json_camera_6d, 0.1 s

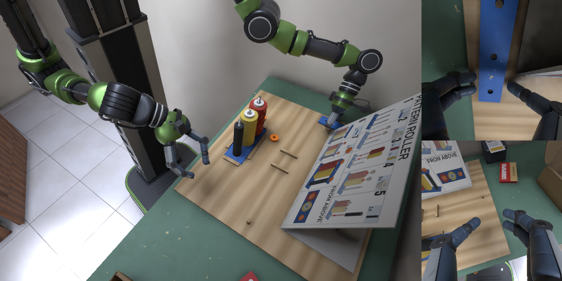R -36 65 611, 50 84 21, -74 54 -40, 38, tips 0 -28 145, 12 27 146, -12 27 147. L 444 -61 893, 4 62 78, -62 63 -47, 47, tips 0 33 130, 12 -31 131, -12 -31 131. Base. Camera 687, -4 -62 -78
{"right": {"position": [-0.036, 0.065, 0.611], "rotation": [0.452, -0.043, -0.891, -0.737, 0.545, -0.400], "gripper": 0.038, "thumb": [0.000, -0.028, 0.145], "index": [0.012, 0.027, 0.146], "middle": [-0.012, 0.027, 0.147]}, "left": {"position": [0.444, -0.061, 0.893], "rotation": [0.783, 0.470, -0.408, -0.621, 0.627, -0.470], "gripper": 0.047, "thumb": [0.000, 0.033, 0.130], "index": [0.012, -0.031, 0.131], "middle": [-0.012, -0.031, 0.131]}, "base": [0.000, 0.000, 0.000]}

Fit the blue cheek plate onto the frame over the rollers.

{"right": {"position": [-0.036, 0.065, 0.611], "rotation": [0.452, -0.043, -0.891, -0.737, 0.545, -0.399], "gripper": 0.038, "thumb": [0.000, -0.028, 0.145], "index": [0.012, 0.027, 0.146], "middle": [-0.012, 0.027, 0.147]}, "left": {"position": [0.445, -0.061, 0.894], "rotation": [0.783, 0.469, -0.409, -0.621, 0.626, -0.471], "gripper": 0.045, "thumb": [0.000, 0.031, 0.129], "index": [0.012, -0.029, 0.131], "middle": [-0.012, -0.029, 0.131]}, "base": [0.000, 0.000, 0.000]}
